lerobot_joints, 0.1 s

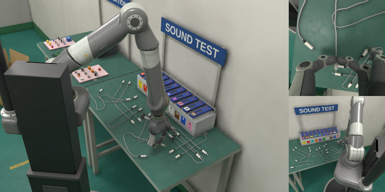R joints 74 49 -4 122 43 10 -92, 166 -428 845, 7 -5 -100, 83 -55 9, 0, tips 0 -13 158, 30 100 173, 0 8 160, -30 100 173. Torso joints 888. Base. Camera -973 -443 1912, 82 7 -57, 9 -100 1
{"j1.pos": 74.4, "j2.pos": 48.5, "j3.pos": -4.1, "j4.pos": 121.6, "j5.pos": 43.4, "j6.pos": 10.3, "j7.pos": -91.7, "grip.pos": 0, "thumb_x.pos": 0.0, "thumb_y.pos": -13.3, "thumb_z.pos": 157.7, "index_x.pos": 30.3, "index_y.pos": 100.0, "index_z.pos": 173.3, "middle_x.pos": 0.0, "middle_y.pos": 8.0, "middle_z.pos": 160.2, "ring_x.pos": -30.3, "ring_y.pos": 100.0, "ring_z.pos": 173.3, "t1.pos": 887.8, "forward.pos": 0.0, "left.pos": 0.0, "turn_left.pos": 0.0}

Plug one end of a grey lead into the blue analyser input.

{"j1.pos": 73.6, "j2.pos": 48.8, "j3.pos": -4.4, "j4.pos": 120.7, "j5.pos": 41.7, "j6.pos": 11.3, "j7.pos": -92.8, "grip.pos": 0, "thumb_x.pos": 0.0, "thumb_y.pos": -11.2, "thumb_z.pos": 156.3, "index_x.pos": 30.3, "index_y.pos": 100.1, "index_z.pos": 173.2, "middle_x.pos": 0.0, "middle_y.pos": 3.3, "middle_z.pos": 157.9, "ring_x.pos": -30.3, "ring_y.pos": 100.1, "ring_z.pos": 173.2, "t1.pos": 887.9, "forward.pos": -0.2, "left.pos": 0.0, "turn_left.pos": 0.0}
